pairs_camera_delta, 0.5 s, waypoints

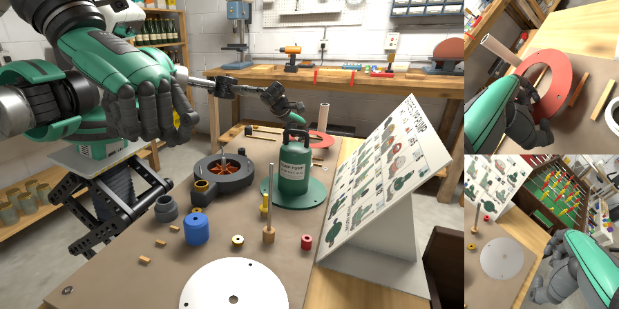R -98 -9 323, 2 90 44, 94 13 -31, 25, tips 16 19 106, 17 75 107, 6 43 74, -10 40 66, -21 39 60. L 226 -37 952, 3 90 44, -82 27 -50, 19, tips 17 -23 106, 17 -70 108, 6 -44 69, -10 -41 61, -22 -40 55. Base. Camera 1254, -3 -90 -43

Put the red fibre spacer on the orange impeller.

R: position x=+0 y=+0 z=+0 grip=+1 thumb thumb_x=+0 thumb_y=+1 thumb_z=+0 index index_x=+0 index_y=+0 index_z=+0 middle middle_x=+0 middle_y=+0 middle_z=+0 ring ring_x=+0 ring_y=+0 ring_z=+0 little little_x=+0 little_y=+0 little_z=+0 | L: position x=-140 y=-6 z=-88 rotation rx=+1.1 ry=+12.1 rz=+5.4 grip=-15 thumb thumb_x=+0 thumb_y=-2 thumb_z=-1 index index_x=+1 index_y=+4 index_z=-1 middle middle_x=+0 middle_y=+0 middle_z=+0 ring ring_x=+0 ring_y=+0 ring_z=+0 little little_x=+0 little_y=+0 little_z=+0 | base forward=+0 left=+0 turn_left=+0.0
